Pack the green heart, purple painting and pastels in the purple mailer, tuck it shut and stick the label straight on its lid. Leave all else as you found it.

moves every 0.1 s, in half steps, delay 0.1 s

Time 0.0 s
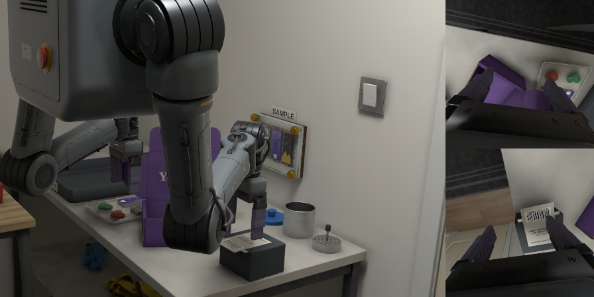C514 R516630584500600500443500582094e491593499 L440627646500600500443500582094e400595568

hold
R500494500 L500494500
R500482500e500482500 L500482500e500482500
R500466500e500464500 L500466500e500464500
R500500500e500492498 L500500500e500492498
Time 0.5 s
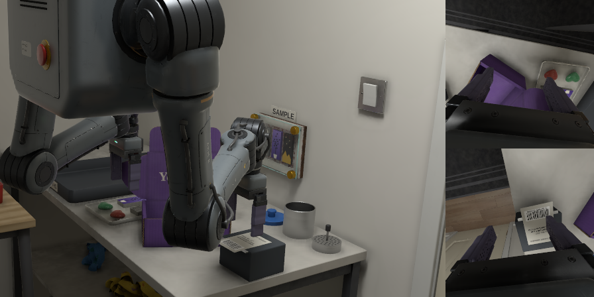C514 R516627584500600500443500582094e491592499 L440624646500600500443500582094e400594568

Re500520500 Le500520500
hold
hold
hold
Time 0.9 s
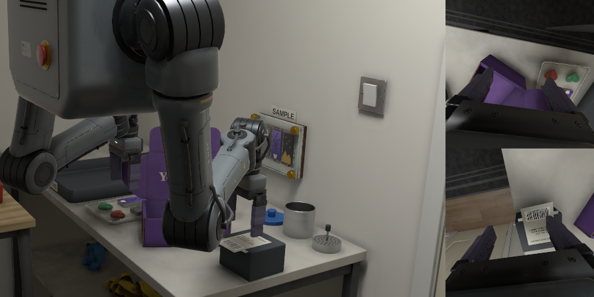C514 R516628584500600500443500582094e491592499 L440625645500600500443500582094e400594568

R502502496500500500460
R514500481500500500460
R527500462500500500460
R537500445
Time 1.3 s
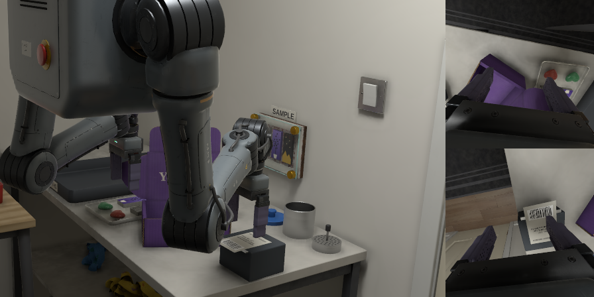C514 R518628582500600500443500582094e491592498 L440625646500600500443500582094e400594568

R541500441
R539500447500500500460
R530500458500500500461
R516502477
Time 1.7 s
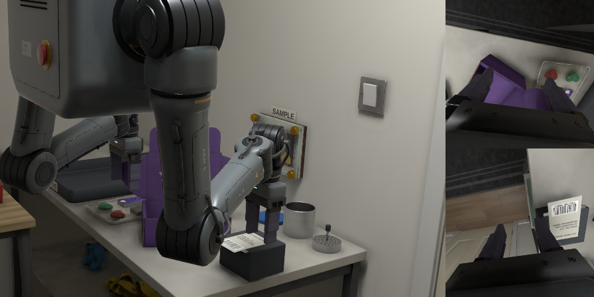C514 R527628570500600501443499582054e490594490 L440626645500600500443500582094e400594568

R504500494
hold
R500500500
hold
hold
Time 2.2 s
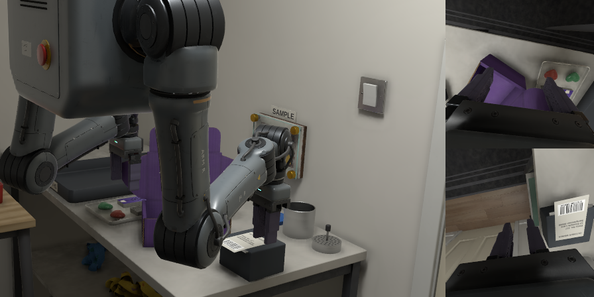C514 R528628568500600500443500582028e489594488 L440626645500600500443500582094e400594568

hold
B502503503
B507512511
B514525522
R497498508500500500500 B520537532
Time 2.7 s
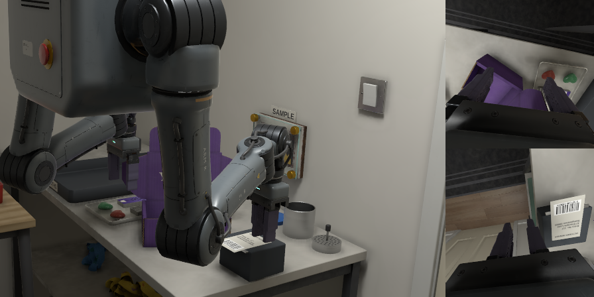C514 R527628573500600500441500581028e490594491 L437626648500600500441500581094e399594570

B524546540
B527550545
B528552546
B526549544
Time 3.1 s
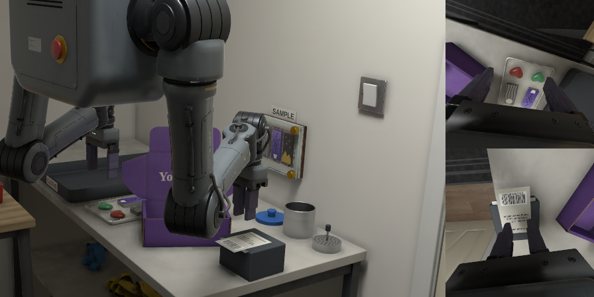C514 R516628607500600500432500573028e490594518 L418626671500600500432500573094e391594585

B523543538
B518533529
B511521519
hold
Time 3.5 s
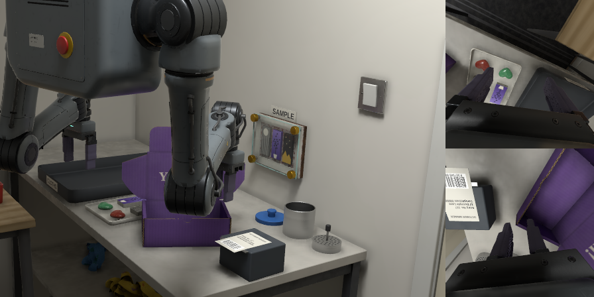C514 R504628634500600500424500565028e488594546 L399625687500600500424500565094e381594601

R502502494
hold
hold
hold
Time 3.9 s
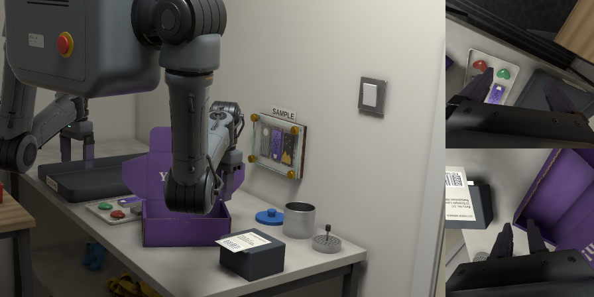C514 R504628634500600500424500565028e487594548 L399626687500600500424500565094e380594602

hold
hold
hold
R500502500e500492498 L500502500e502492498
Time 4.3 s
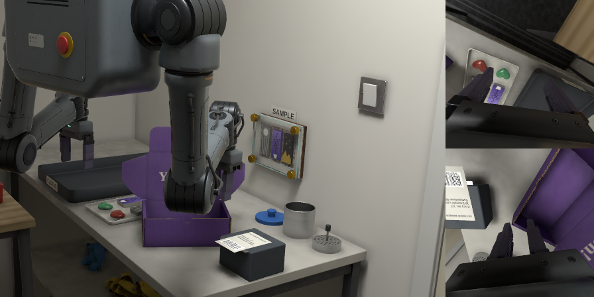C514 R503628635500600500424500565028e487594548 L398626687500600500424500565094e380594602

Re498484496 Le502482494
Re499476494 Le505474492
Re499472494 Le507470491
Re499466494 Le507464491
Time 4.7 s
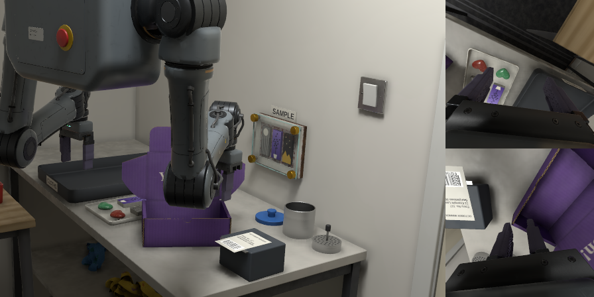C514 R503628635500600500424500565028e487591547 L398626687500600500424500565094e381590601

Re499464494 Le509462491
Re499462494 Le509460493
Re498462496 Le509462493
Re498466496 L500500500e508464495
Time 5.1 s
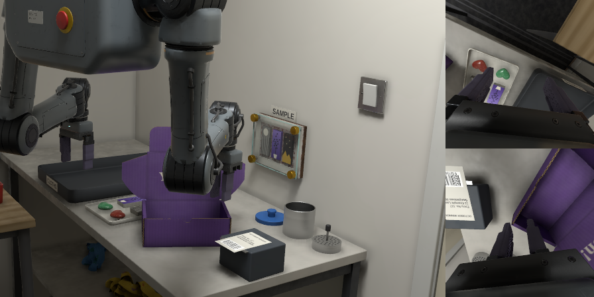C514 R503628635500600500424500565028e486584546 L398626687500600500424500565094e382582599

R500500500e500470498 Le508470497
R500498500e500476498 L500498500e506476497
Re500484498 Le504484498
hold
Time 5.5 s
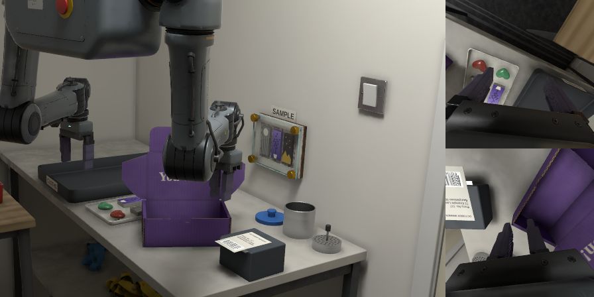C514 R503628635500600500424500565028e486577546 L398626687500600500424500565094e384575598

hold
R502498500500498500500 L502498496500498500460
R516496499500484500500 L518500473500490500460
R530492497502470500500 L536502449500480500460
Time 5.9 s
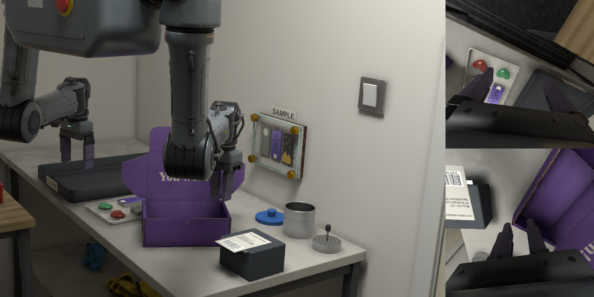C514 R504628635500600500423500563028e486576546 L399626686500600500423500564094e384575598

R537492495502466500500 L550504428500474500500
R536492497502464500500 L557504420500470500460
R536492499502464500500 L559502419500468500461
R536492497502464500500 L561502419500468498500
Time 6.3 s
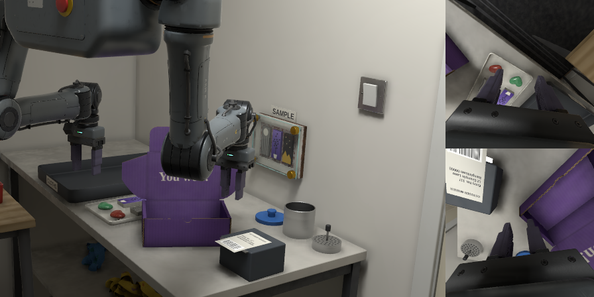C514 R512627634499600501409499541028e486576546 L410626670499600500412499547054e375571590

R536492497502464500500 L561504419500468498500
R538492497502464500500 L563504421500468498500
R536492499502464500500 L568502427498466498500
R536492497502464500500 L578502434498466498500
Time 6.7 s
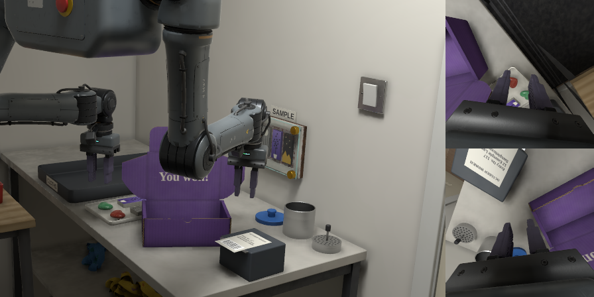C514 R520625633498600503401498514028e485576549 L423627653500600501403500524036e359567591

R538492497500464498500 L587502447498466500500
R536492497500464498500 L592502461500466500500
R536492497502466500500 L598504476500468500500
R536494497502466502500 L594508484500470500500
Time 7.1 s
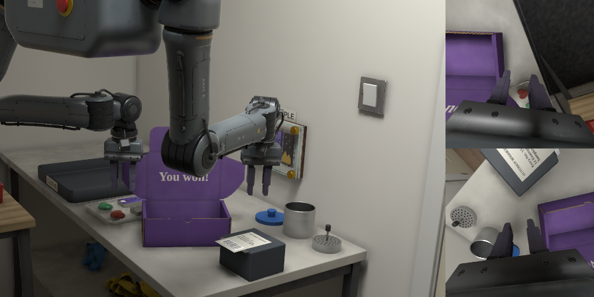C514 R528623632498600503401499486028e486575552 L442628641499600501400499498036e357570610

R538492497502464500500 L567528490498480498500
R536492497502464500500 L530546497498492498500
R533494495502464500500 L506536497
R536492497502464500500 L502512502
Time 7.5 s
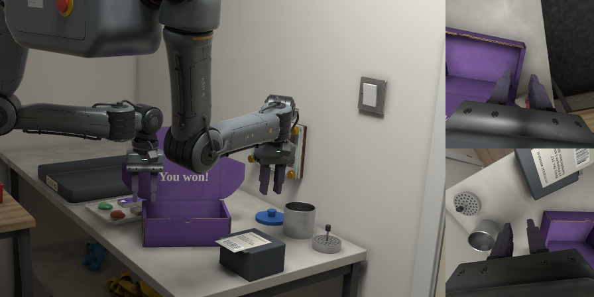C514 R536622631496600504408498460028e487574557 L453635639500600500401500486036e369574614

R538492497500464500500
R534494497500468500500
R520496500502480500500
R506498500
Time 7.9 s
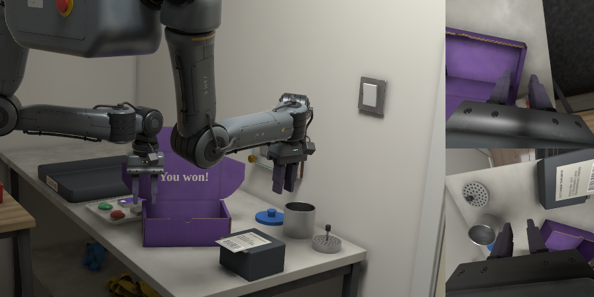C514 R544620631495600504421499439028e490573561 L454635639500600500401500486036e370574612

hold
hold
L502522500
L502544502
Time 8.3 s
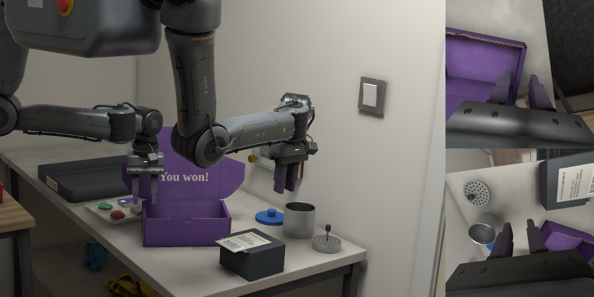C514 R544620631495600504422499438028e490572562 L454636640500600500401500486036e370574612

L500552500
L500546500
L500528500502498500500
hold
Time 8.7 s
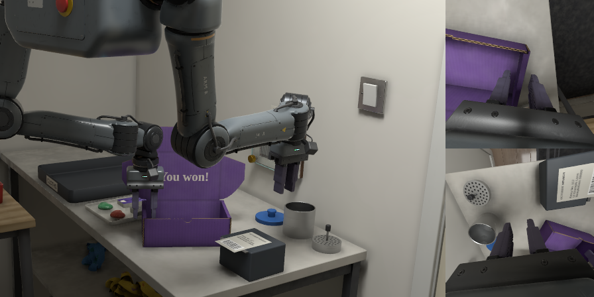C514 R544620631495600504422499438028e490572562 L454646640500600500401500486036e374574606

hold
L500500502500500500473
L500500500
hold
hold
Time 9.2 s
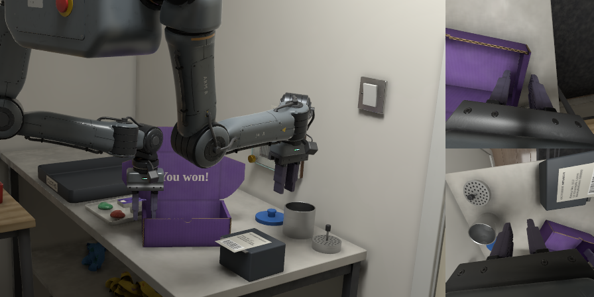C514 R544620631495600504422499438028e490572562 L454647640500600500401500485035e374574605

hold
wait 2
L500500500500500500497
hold
hold
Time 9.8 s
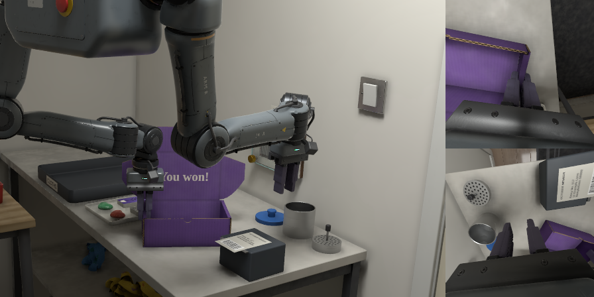C514 R544620631495600504422499438028e490572562 L454647640500600500401500485009e374574605

hold
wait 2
L497500514500516500500
L492500529500530500500
L491500535500536500500
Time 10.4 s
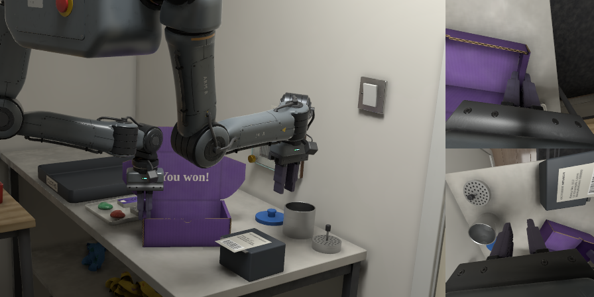C514 R544620631495600504422499438028e490572562 L454647641500600500400500490009e374574605

L493500534500536500500
L497500534500536500500
L499500534500536500500
L503500534500536500500
